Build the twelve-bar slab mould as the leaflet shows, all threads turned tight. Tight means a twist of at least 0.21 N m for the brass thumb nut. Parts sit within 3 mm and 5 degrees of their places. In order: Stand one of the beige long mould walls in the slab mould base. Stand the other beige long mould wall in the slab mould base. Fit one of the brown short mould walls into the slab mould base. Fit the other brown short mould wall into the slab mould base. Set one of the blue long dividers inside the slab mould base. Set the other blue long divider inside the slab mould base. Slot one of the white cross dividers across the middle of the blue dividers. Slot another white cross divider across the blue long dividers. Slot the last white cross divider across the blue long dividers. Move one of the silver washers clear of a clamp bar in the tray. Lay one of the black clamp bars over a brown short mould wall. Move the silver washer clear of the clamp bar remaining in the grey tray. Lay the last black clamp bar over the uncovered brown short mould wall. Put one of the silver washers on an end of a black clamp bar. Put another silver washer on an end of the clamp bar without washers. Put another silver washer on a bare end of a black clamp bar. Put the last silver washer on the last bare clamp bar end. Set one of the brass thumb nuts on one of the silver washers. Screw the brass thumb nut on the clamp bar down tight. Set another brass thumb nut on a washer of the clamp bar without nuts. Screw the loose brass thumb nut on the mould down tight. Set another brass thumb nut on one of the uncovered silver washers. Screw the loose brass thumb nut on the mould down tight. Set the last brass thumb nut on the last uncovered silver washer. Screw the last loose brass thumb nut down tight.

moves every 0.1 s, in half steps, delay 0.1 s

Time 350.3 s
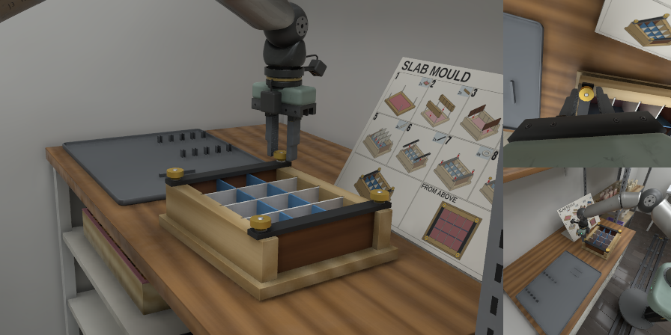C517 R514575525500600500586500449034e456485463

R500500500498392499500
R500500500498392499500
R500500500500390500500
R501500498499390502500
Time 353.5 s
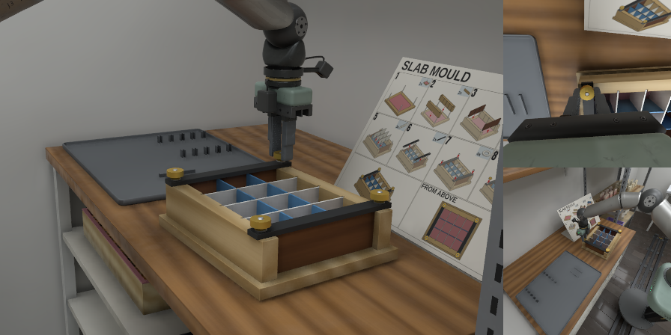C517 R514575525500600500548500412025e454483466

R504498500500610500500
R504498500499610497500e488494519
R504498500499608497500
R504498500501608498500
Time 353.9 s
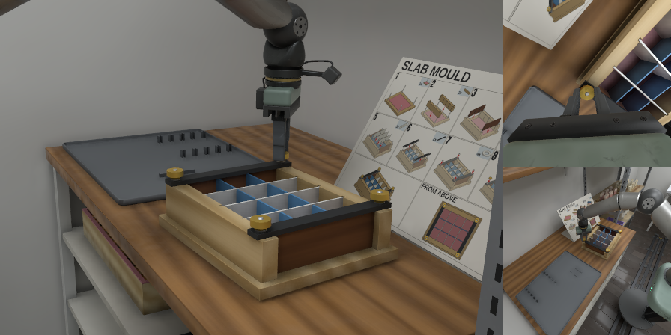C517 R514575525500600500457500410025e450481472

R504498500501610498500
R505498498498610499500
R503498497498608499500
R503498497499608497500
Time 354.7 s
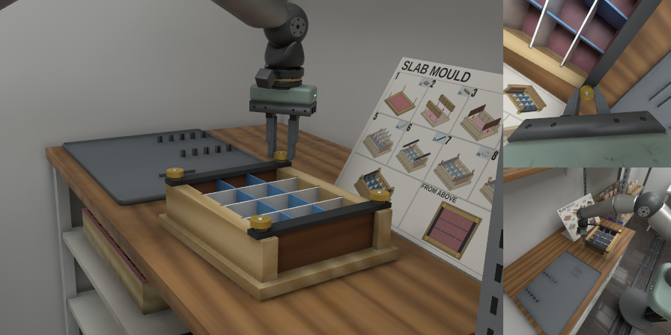C517 R514575525500600500414500551025e443480483

R501498498501522498500
R501498498498504499500
hold
hold
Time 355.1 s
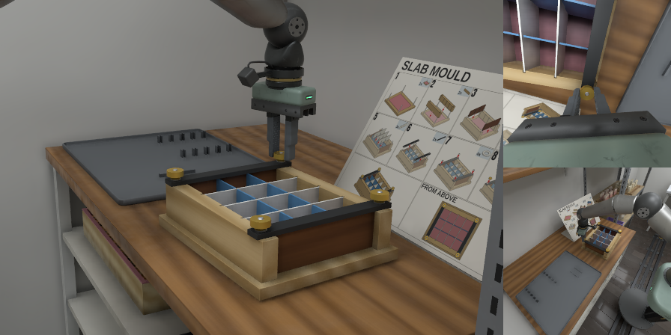C517 R514575525500600500425500566025e443480483

R501498498500498500510
R501498498500498500509
hold
hold
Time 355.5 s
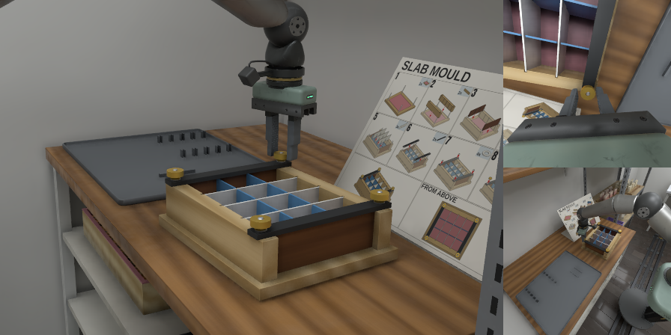C517 R515575525500600500425500566034e443480483

R499500502498492499500
R500500500498454499500
R500500500500412500500
R501500498500394500500
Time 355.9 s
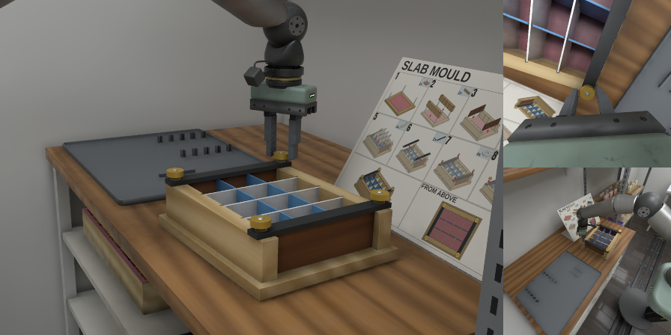C517 R515575525501600500407501536034e444480481

R500500500500392500500
R499500502499392502500
R500500500499392502500
R500500500500392500500e518504470
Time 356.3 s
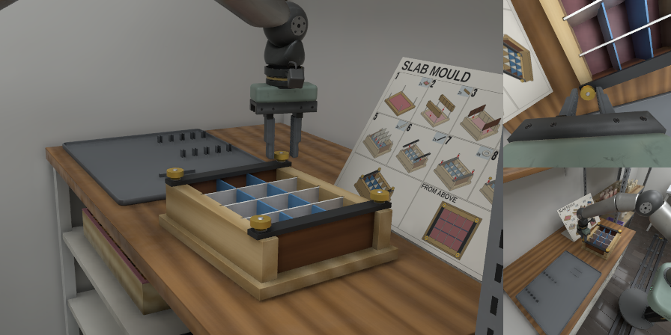C517 R515575525500600500411500455034e447480476

R498500499500390500500
R501500498500392500500
R500502500499392502500
R500502500499392502500
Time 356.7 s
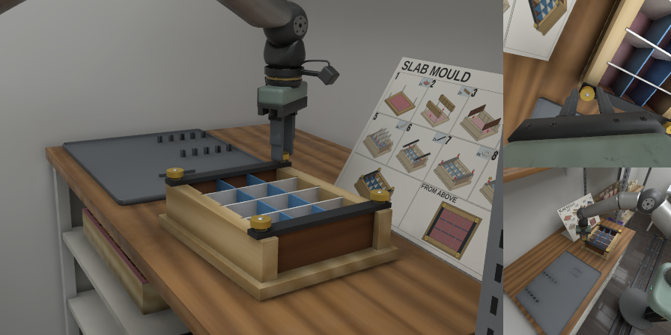C517 R514575525500600500474500403034e451481471

R500500500500392500500
R500498500500392500500
R500500500500392500500e517512477
R500502500500390500500
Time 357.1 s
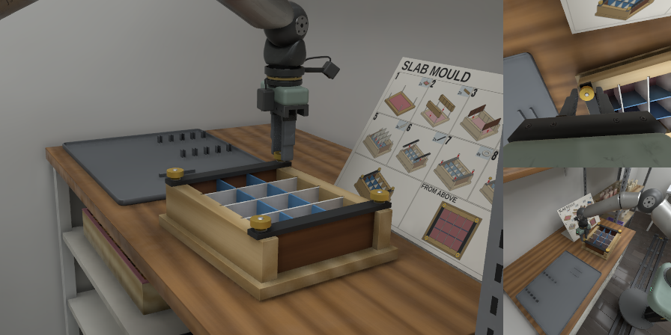C517 R515575525500600500554500416034e454483466

R500500500500390500500
R499500502500392500500
R500500500500396500500
R500500500500420500500
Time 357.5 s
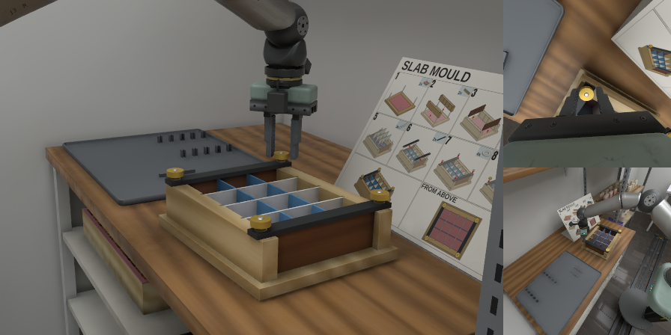C517 R515575525500600500599500483034e457486462

R500500500498450499500
R500500500498476499500
R500500500500492500500
hold
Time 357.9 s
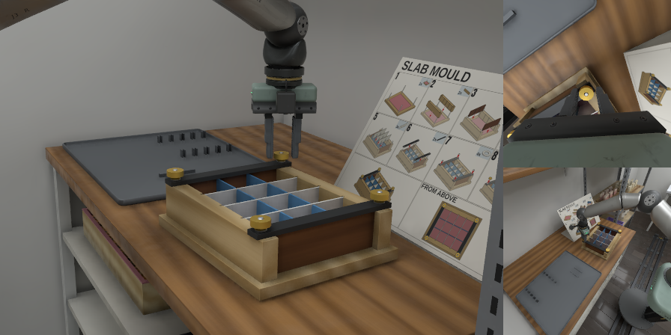C517 R515575525501600500600499507034e457487461

hold
R499500502500500500466
hold
hold
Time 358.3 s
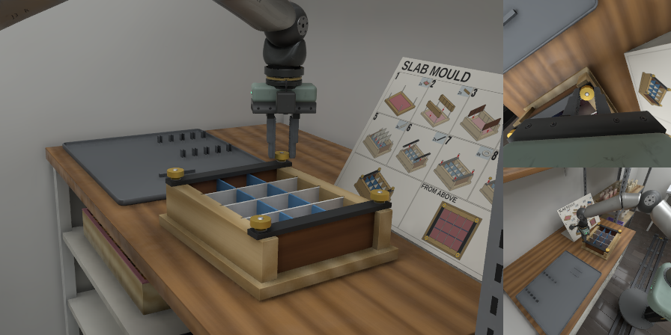C517 R514575525500600500600500507025e457487461

hold
R502500501500508500500e503504497
R502500501500548500500e499500502
R502500501500588500500
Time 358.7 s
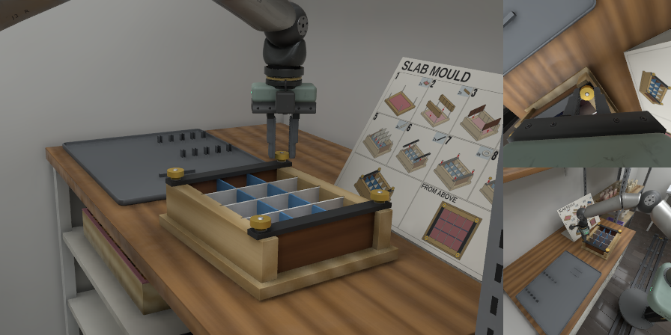C517 R514575525500600500600500492025e457487461

R502500501501606498500
R502500501501610498500
R502500501501610498500
R502500501501610498500
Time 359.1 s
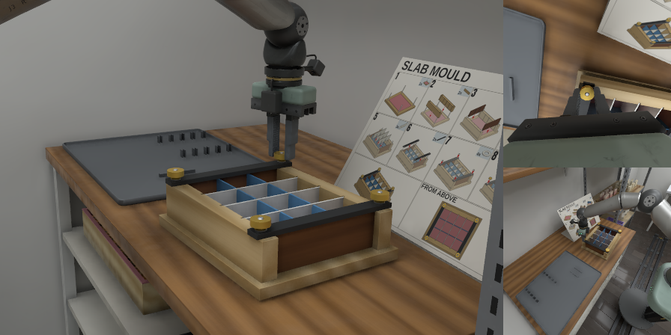C517 R514575525500600500562500421025e454484466

R502500501501610498500
R502500501500608500500e487492517
R502500501500608500500
R502500501501608498500
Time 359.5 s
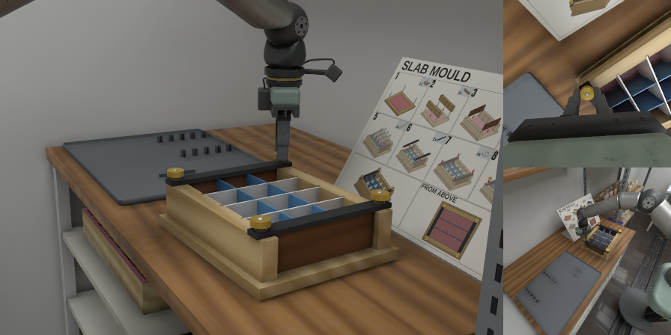C517 R514575525500600500483500402025e451482470

R502500501501610498500
R502500501500610500500
R502500501500608500500
R502500501501602498500e487496517
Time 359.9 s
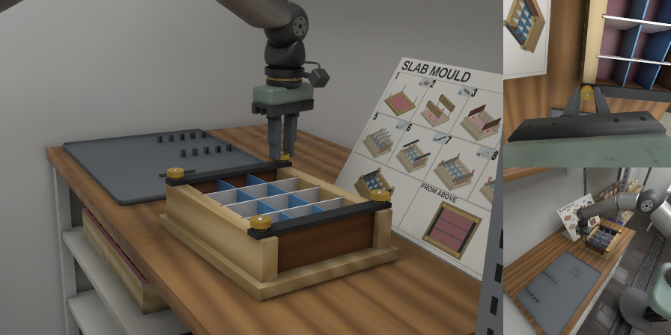C517 R514575525500600500415500447025e448480476

R502500501499572497500
R502500501500542500500
R502500501500546500500
R502500501501560498500
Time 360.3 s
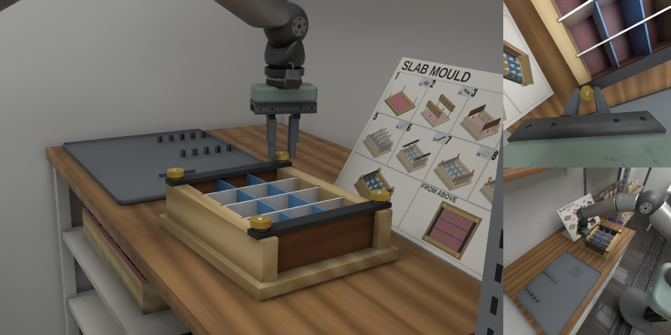C517 R514575525500600500401500485025e446480477

R502500501501560498500
R502498501500550500500
R501498498500540500500
R501500498500532500500
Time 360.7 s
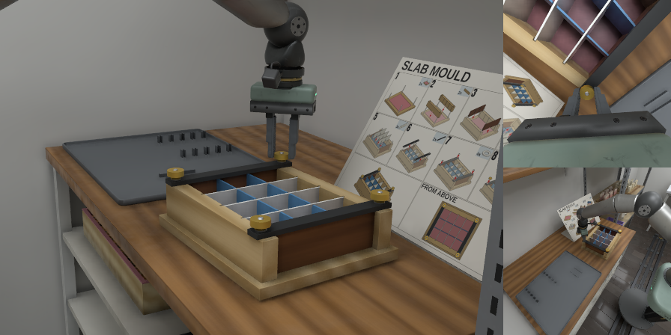C517 R514575525500600500404500528027e444480480

R501500498498524499500
R500500500498516499500
R500500500500510500500
hold
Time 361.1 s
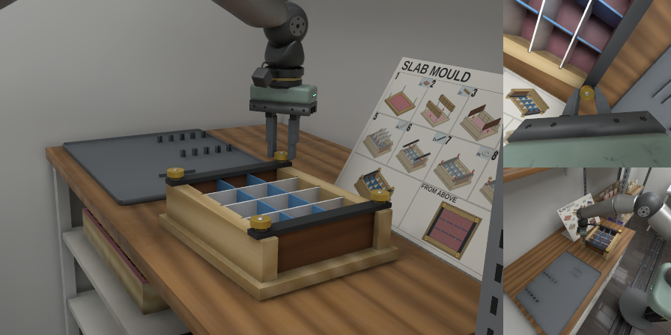C517 R514575525500600500408500540027e444480482

hold
R501500498500500500510
R501500498500500500507
hold
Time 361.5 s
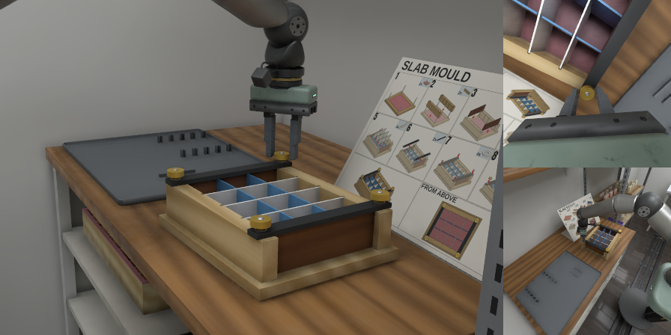C517 R515575525500600500408500540034e444480481

hold
R499492502
R500480500
R498462499
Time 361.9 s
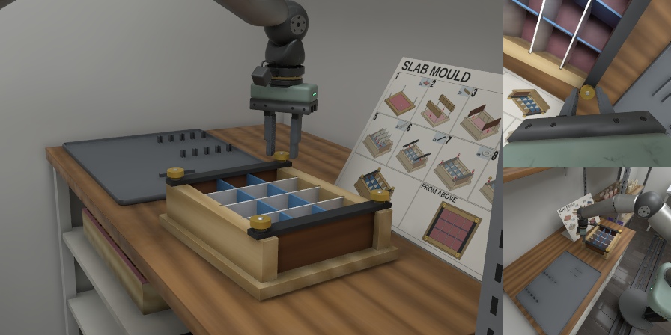C517 R515573525500600500408500540034e443479481

R496440499
R488430493500500500526
R474432484
R462442475
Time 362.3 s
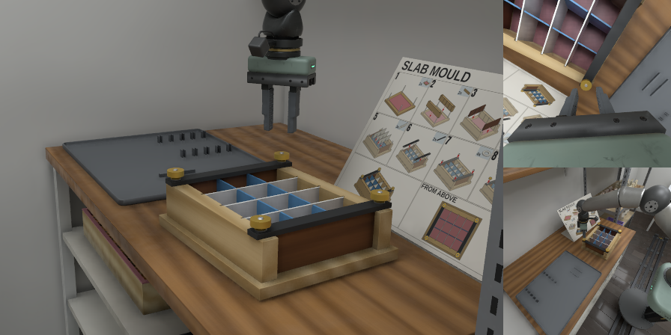C517 R511559523500600500408500540060e438471478

R456450470e463440469
R457460473e465448469
R464468476
R472478483
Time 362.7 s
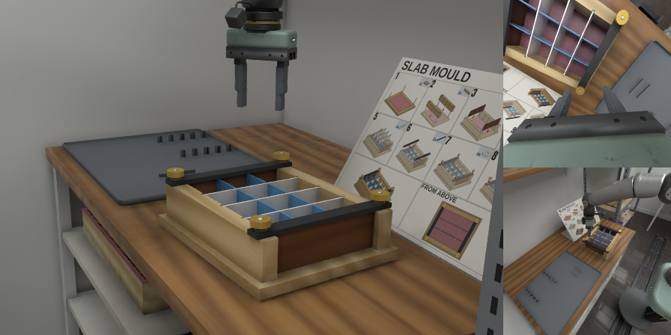C517 R502550517500600500408500540060e430459472

R481486488
R491492495
hold
hold
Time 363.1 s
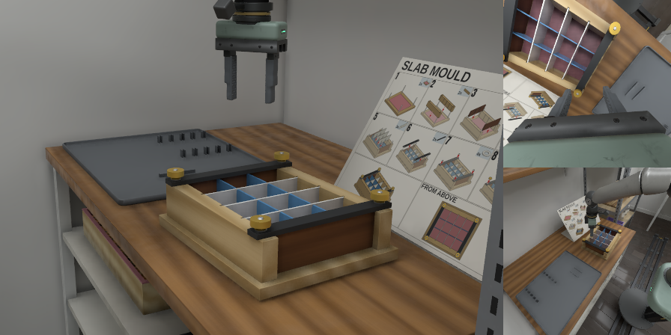C517 R500547515500600500408500540060e428457471

R500500500
hold
hold
hold
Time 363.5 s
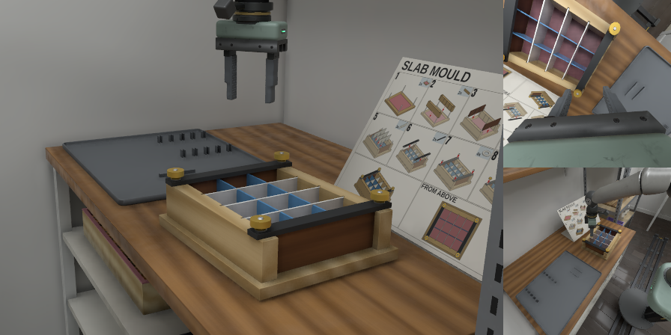C517 R500547515500600500408500540060e428457471

hold
hold
hold
hold
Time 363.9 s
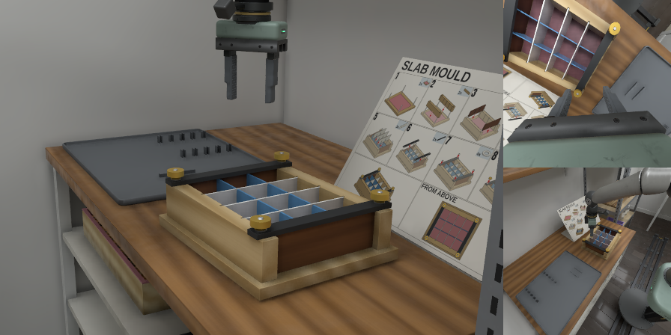C517 R500547515500600500408500540060e428457471

done
